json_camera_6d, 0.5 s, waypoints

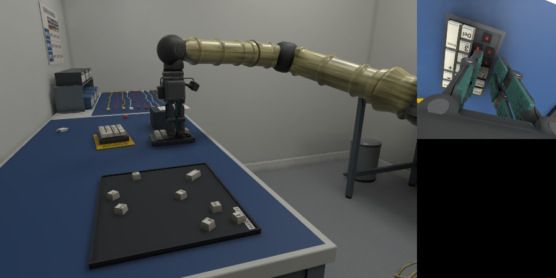R -103 -35 883, 1 96 28, 29 26 -92, 24. Camera 1129, -1 -96 -28
{"arm": {"position": [-0.103, -0.035, 0.883], "rotation": [0.958, -0.089, 0.272, 0.286, 0.264, -0.921], "gripper": 0.024}}

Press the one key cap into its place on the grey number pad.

{"arm": {"position": [-0.076, 0.003, 0.688], "rotation": [0.970, 0.057, -0.238, -0.244, 0.276, -0.930], "gripper": 0.024}}
